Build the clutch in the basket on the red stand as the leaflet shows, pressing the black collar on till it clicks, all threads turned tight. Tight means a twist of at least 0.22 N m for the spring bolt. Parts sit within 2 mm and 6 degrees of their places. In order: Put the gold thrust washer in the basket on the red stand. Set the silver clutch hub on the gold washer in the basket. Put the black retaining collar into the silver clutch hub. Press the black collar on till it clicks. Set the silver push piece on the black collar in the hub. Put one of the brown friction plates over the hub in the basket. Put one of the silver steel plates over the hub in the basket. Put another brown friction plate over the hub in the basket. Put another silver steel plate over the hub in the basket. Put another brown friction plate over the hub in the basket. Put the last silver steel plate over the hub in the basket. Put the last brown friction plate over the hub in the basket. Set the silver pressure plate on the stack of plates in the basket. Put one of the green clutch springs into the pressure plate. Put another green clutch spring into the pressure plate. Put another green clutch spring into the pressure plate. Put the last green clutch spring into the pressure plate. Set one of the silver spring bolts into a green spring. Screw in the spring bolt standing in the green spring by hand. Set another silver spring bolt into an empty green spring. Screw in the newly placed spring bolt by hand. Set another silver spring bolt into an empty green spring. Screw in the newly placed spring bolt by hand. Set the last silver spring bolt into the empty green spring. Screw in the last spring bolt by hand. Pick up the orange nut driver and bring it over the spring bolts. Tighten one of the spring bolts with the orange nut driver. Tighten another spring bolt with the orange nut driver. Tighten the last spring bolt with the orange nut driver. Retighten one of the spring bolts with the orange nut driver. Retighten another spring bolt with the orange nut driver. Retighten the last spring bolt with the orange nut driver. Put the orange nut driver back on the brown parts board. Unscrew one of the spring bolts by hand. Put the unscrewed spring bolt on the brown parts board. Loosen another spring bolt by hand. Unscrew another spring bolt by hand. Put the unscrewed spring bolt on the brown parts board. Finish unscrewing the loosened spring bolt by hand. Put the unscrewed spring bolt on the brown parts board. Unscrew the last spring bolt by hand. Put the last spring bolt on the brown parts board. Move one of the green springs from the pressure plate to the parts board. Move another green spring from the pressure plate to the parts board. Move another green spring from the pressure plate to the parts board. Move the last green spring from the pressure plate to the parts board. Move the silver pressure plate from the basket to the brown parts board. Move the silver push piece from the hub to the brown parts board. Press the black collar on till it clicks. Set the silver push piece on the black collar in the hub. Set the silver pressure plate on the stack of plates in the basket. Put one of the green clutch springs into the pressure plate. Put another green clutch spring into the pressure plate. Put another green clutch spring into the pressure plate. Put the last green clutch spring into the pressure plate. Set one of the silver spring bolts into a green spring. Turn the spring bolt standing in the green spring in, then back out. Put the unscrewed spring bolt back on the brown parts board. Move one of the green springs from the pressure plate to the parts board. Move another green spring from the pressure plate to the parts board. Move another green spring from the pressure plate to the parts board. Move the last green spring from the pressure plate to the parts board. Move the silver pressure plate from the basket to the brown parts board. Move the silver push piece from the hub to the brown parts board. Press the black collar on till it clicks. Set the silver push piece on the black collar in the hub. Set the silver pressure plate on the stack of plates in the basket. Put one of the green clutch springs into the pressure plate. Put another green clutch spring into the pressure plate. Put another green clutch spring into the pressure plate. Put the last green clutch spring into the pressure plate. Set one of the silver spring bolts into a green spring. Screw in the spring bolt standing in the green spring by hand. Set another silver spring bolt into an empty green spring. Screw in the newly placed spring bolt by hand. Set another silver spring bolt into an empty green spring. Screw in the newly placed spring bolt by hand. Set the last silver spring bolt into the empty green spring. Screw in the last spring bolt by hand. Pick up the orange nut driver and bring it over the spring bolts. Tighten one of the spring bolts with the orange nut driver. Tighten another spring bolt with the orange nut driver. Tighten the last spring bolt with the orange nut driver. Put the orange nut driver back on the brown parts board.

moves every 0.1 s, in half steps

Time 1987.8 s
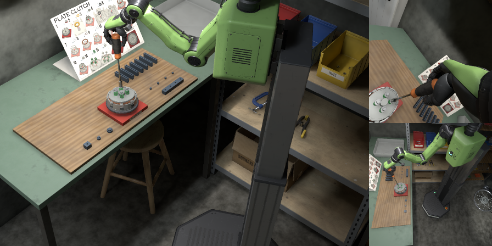C543 R447784674506599515408500539032t515522625i524569626m506569625r490540566e525779652

Rt500505500i500494500m500495500
Rt500505500i500494500m500495500
Rt500505500i500494500m500495500
Rt500500499i500500499m500495500
Rt500506499i499496499m500498499
R500500500t501514497i499493498m500496498r500500498
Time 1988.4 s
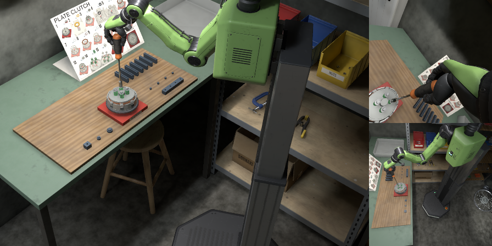C543 R447784674506599515408500539026t515523625i524565625m506563626r490540566e525779652

Rt502521495i499490498m500494497r500500497
Rt501517496i499492498
Ri499491497r500500497
Rt501515496r500500497
hold
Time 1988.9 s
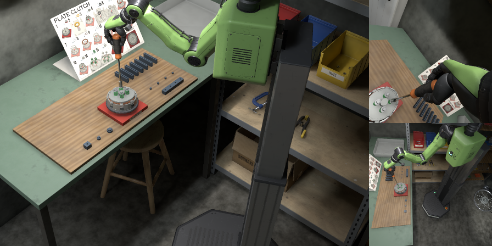C543 R447784674506599515408500539023t515525625i525564625m507563625r490540561e525779652

Rr500501497
hold
hold
R503496490498498500500r500501497
R505494480
R508494471496496500500
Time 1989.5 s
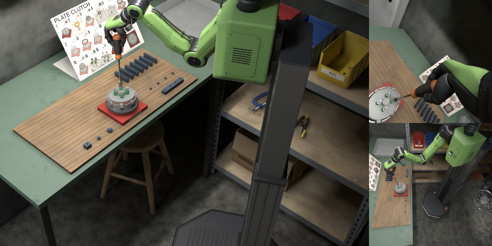C543 R447784673506599514408500538023t515525625i525564625m507563625r490542557e525779652

R508494469496496502500
R510494467496496502500
R510496467496494500500t502518495i498491498r500501500
R508498471498492498500t502520494i498490497m499494498
R505498476500490498500t502522494i498489497m499493498
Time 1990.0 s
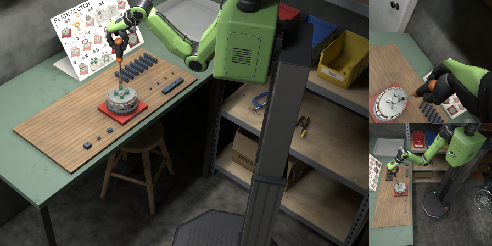C543 R450783665504599512406500534023t516525625i524564626m506562624r490543556e526781647

R503498484504488498500
R502500492508484496500
R500500496508484496500t500522493m500494498
R500500496508484496500
R500500496510482497500
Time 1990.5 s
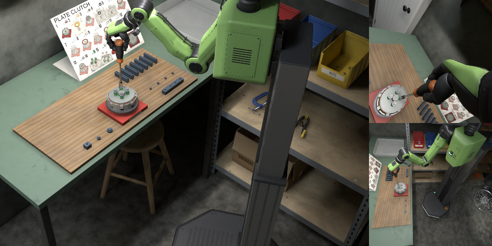C543 R450783663505598518402501522022t516525625i524564626m506562624r490543556e526782645

R500500496510482497500
R502500496510484497500
R502500496510484497500
R502500498510484497500
R502500498510484497500
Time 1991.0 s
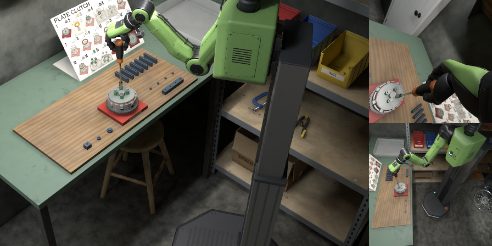C543 R450783663502596528400500507022t516525625i524564626m506562625r490543556e527783644

R502500498510484499500
R502500498512484499500
R502500500510486499500
R502500500508488498500t499522493
hold
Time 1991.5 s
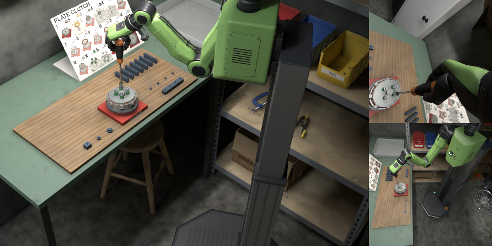C543 R450783663498593537400500495023t516526625i524564626m506562625r490543556e529784642

hold
hold
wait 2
R502500504
Rt498522493
hold
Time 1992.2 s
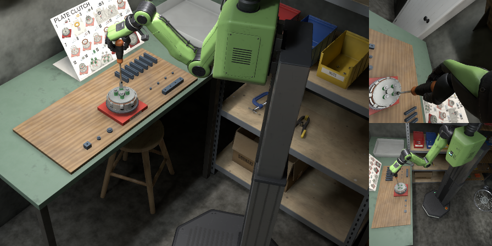C543 R450783663498593537400501494023t516526625i524564626m506562625r490543556e529784642

hold
R502500504500502500500
R502500504496506500500
R502500504494508498500
R502498504494508498500
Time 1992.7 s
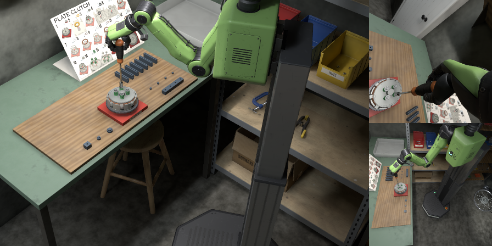C543 R450783663499594535400500498022t515526625i524564626m506562625r490543556e529784643

R500498504494508498500
R500498504494508498500
hold
hold
hold
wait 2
